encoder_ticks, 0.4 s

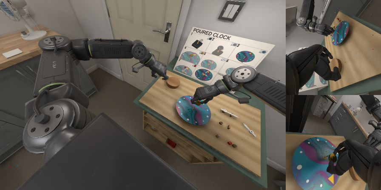R joints 88 27 -96 81 127 -73 -80, 487 -29 80, 0 2 -100, -59 81 2, 12, tips 14 22 91, 15 55 92, 5 38 54, -8 35 49, -18 34 44. L joints 97 69 -101 115 104 -43 -47, 493 204 121, 33 0 -95, -17 98 -6, 18, tips 14 -18 90, 14 -61 91, 5 -37 62, -8 -34 55, -18 -33 50. Torso joints 681. Base. Camera 114 45 502, 48 35 -80, 59 -81 0
3052,2352,961,2966,3489,1217,1134,12,14,22,91,15,55,92,5,38,54,-8,35,49,-18,34,44,3155,2838,898,3360,3229,1563,1513,18,14,-18,90,14,-61,91,5,-37,62,-8,-34,55,-18,-33,50,681,0,0,2048

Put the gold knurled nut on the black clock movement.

3056,2331,929,2965,3511,1207,1071,0,14,25,90,16,50,90,5,37,54,-8,35,49,-18,34,44,3151,2838,895,3360,3226,1568,1512,18,14,-18,90,14,-61,91,6,-37,62,-8,-33,55,-17,-33,50,685,0,0,2048
